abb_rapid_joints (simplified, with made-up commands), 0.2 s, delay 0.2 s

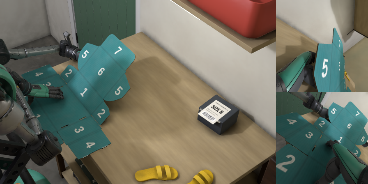R joints 28 16 -81 117 -11 -100 81, 282 66 798, 0 1 -100, 100 -2 0, 96, tips 15 -36 106, 21 130 107, 4 133 106, -13 131 105, -30 124 84. L joints 36 13 -14 44 112 -69 -19, 560 72 859, -28 -96 -8, -96 28 -2, 82, tips 17 1 124, 21 -96 126, 4 -96 125, -12 -97 121, -28 -97 106. Torso joints 284. Base. Camera -81 -1133 1978, 43 59 -68, 81 -58 0
T_ROB_R: MoveAbsJ [27.9,15.9,-81.5,117.3,-11.4,-99.5,80.8], v10, fine, tool0;
T_ROB_R: g_MoveTo 96.0;
T_ROB_R: Set_thumb [14.7,-36.3,106.4];
T_ROB_R: Set_index [21.1,129.8,106.7];
T_ROB_R: Set_middle [4.0,132.7,106.2];
T_ROB_R: Set_ring [-12.7,130.8,104.7];
T_ROB_R: Set_little [-30.5,124.2,84.4];
T_ROB_L: MoveAbsJ [36.1,13.2,-14.3,44.4,112.0,-68.9,-19.4], v10, fine, tool0;
T_ROB_L: g_MoveTo 81.9;
T_ROB_L: Set_thumb [16.9,0.9,124.3];
T_ROB_L: Set_index [20.6,-95.7,125.7];
T_ROB_L: Set_middle [4.0,-96.4,125.3];
T_ROB_L: Set_ring [-12.4,-97.2,121.3];
T_ROB_L: Set_little [-27.9,-97.1,106.1];
Set_torso [284.5];
Set_base [0.0,0.0,0.0];

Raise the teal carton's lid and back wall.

T_ROB_R: MoveAbsJ [27.5,16.0,-80.1,115.8,-8.4,-98.2,80.0], v30, fine, tool0;
T_ROB_R: Set_thumb [14.7,-36.4,106.3];
T_ROB_R: Set_index [21.0,129.0,107.4];
T_ROB_R: Set_middle [4.9,122.8,114.0];
T_ROB_R: Set_ring [-12.6,130.7,104.4];
T_ROB_R: Set_little [-30.7,125.2,83.1];
T_ROB_L: MoveAbsJ [25.7,19.2,-16.6,67.9,107.0,-63.5,-9.1], v500, fine, tool0;
T_ROB_L: g_MoveTo 86.0;
T_ROB_L: Set_thumb [17.4,5.0,123.8];
T_ROB_L: Set_middle [4.1,-96.8,125.3];
T_ROB_L: Set_ring [-12.4,-97.5,121.3];
T_ROB_L: Set_little [-28.0,-98.1,105.4];
Set_torso [283.4];
Set_base [-0.2,0.0,0.0];
